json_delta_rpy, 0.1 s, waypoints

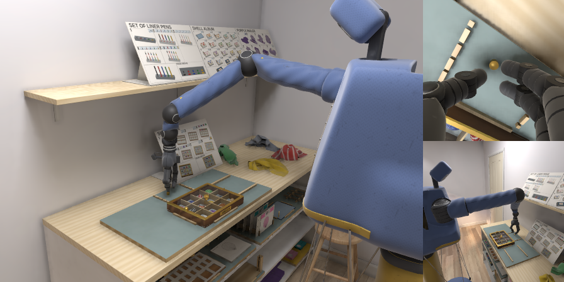R 864 -66 68, 0 0 -100, 40 -92 0, 17, tips 0 -20 177, 15 19 178, -15 19 178. Base. Camera -80 1105 772, 50 -81 -30, -85 -53 3

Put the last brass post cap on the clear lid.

{"arm": {"position": {"x": -0.8, "y": 0.5, "z": -2.3}, "rotation": {"roll": 0.0, "pitch": -0.1, "yaw": 0.7}, "index": {"index_x": 0.0, "index_y": 0.1, "index_z": -0.1}, "middle": {"middle_x": 0.0, "middle_y": 0.1, "middle_z": -0.1}}}
